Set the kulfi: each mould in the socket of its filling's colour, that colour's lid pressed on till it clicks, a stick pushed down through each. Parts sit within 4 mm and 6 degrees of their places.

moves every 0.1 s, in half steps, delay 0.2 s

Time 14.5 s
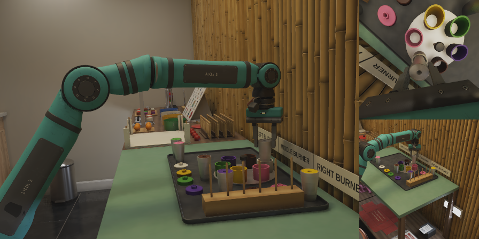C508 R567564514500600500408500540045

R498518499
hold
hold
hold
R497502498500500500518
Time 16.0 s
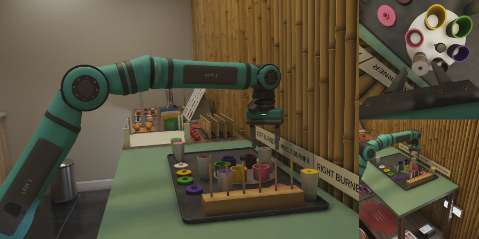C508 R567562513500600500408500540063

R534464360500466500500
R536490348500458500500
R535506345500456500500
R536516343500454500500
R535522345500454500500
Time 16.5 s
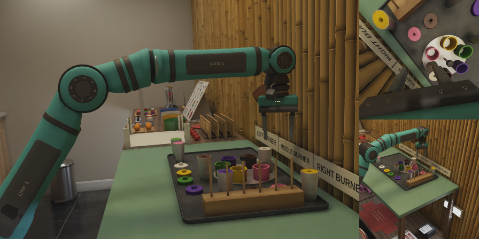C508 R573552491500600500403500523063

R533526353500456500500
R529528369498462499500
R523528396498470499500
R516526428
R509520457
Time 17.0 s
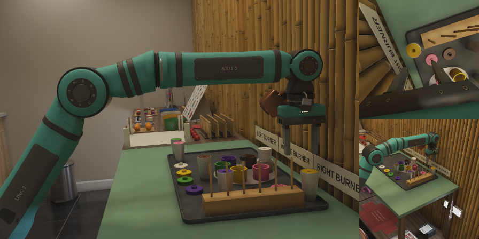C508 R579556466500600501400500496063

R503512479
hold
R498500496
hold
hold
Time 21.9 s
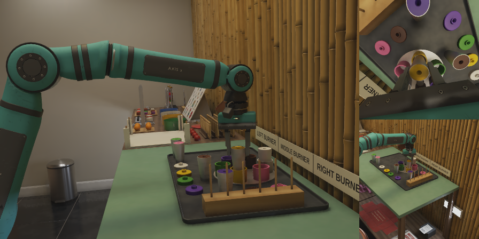C508 R542564496500600500403500523045

hold
hold
hold
R497502498499500502518
hold
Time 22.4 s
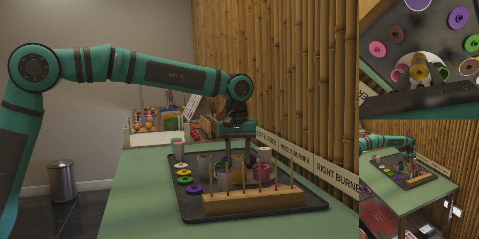C508 R542570496500600500403500523045

hold
R498496499
R498492499
R498482499
R497466501
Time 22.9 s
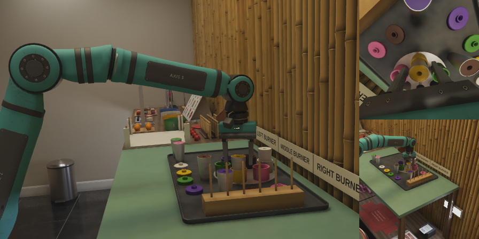C508 R541570496499600500403499523063

R492436502
R481410505
R452406516
R422422527
R398456538
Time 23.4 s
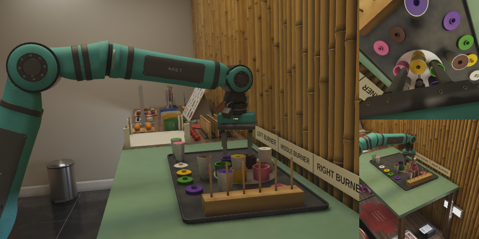C508 R540561497499600500403500523063

R387490541
R392516540
R409528534
R436530523
R461526512
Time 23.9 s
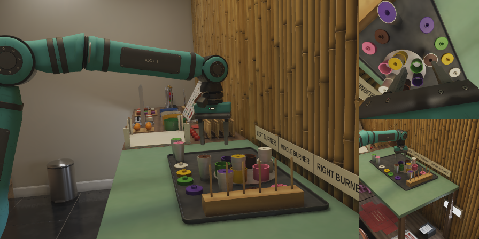C508 R522556504500600500403500523063

R479518504
hold
hold
R496498500
hold
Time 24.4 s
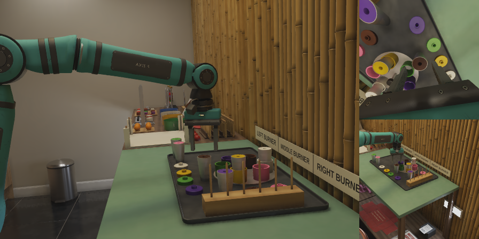C508 R516561506500600500403500523063

hold
R498510499
R497526501
R497544501
R497554501
R498548499
R497538498
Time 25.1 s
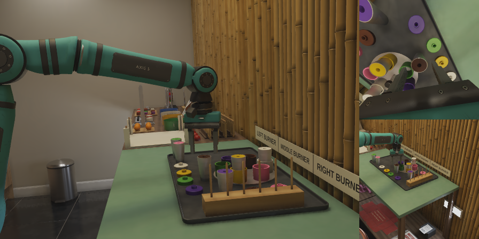C508 R516563506499600500403499523063

R498520499
R497510498
hold
R498498499501500498477
hold
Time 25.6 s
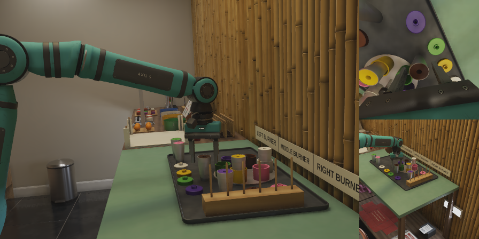C508 R516571506499600500403499523063

hold
hold
R498494499
R498480499
R498458499
R503420502
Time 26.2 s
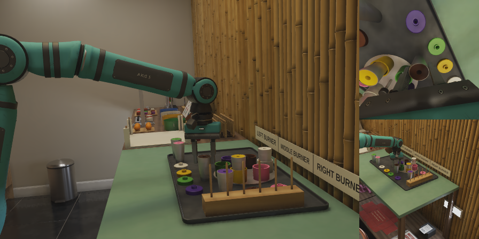C508 R516571506500600500403500523045

R514390508
R545384526
R576398544
R608432561
R627466572
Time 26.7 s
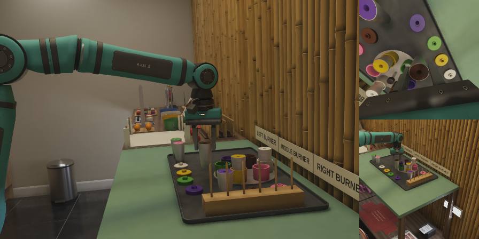C508 R518558508500600500403500523045

R634492576
R634508576
R623516570
R606522560
R576524544
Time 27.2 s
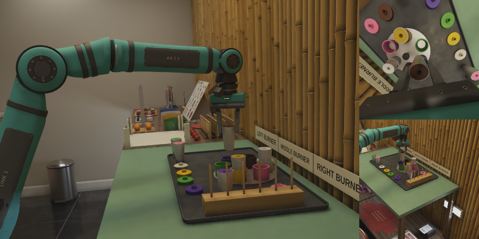C508 R538550519500600500403500523045

R549522528
R524514514
R510508506
hold
hold
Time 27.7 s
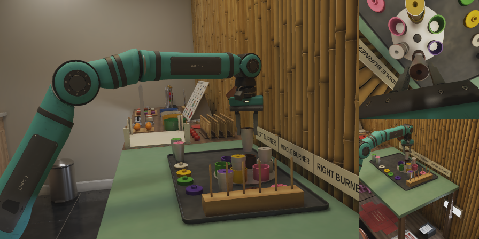C508 R556555529500600500403500523045

R498496499
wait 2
R497504498
R497516498
R497536498
R497554498
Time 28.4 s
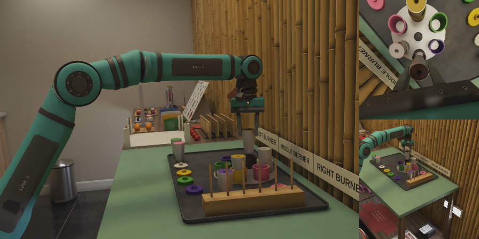C508 R556556530500600500403500523045

R497562498
R498560499
R497548501
R497534501
hold
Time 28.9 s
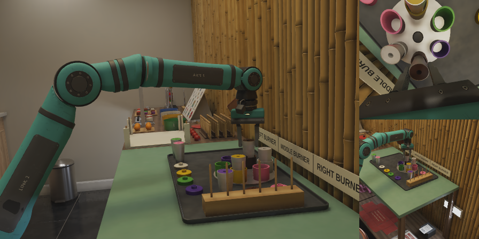C508 R556567529500600500403500523045

R497506498
hold
hold
hold
R497500498499500502518
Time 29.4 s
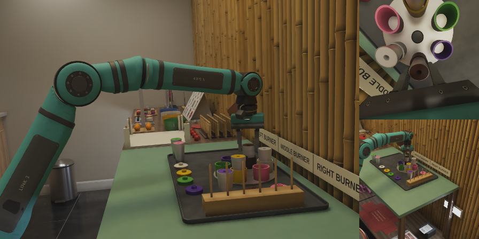C508 R556570530500600500403500523045

hold
hold
R498498499
R498486499
R498472499
R496440500
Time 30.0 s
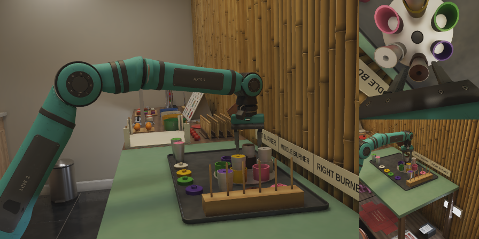C508 R556570530500600500403500523063

R490404501
R470384513501504498500
R438388529501508498500
R403416546500514500500
R379452560500518500500
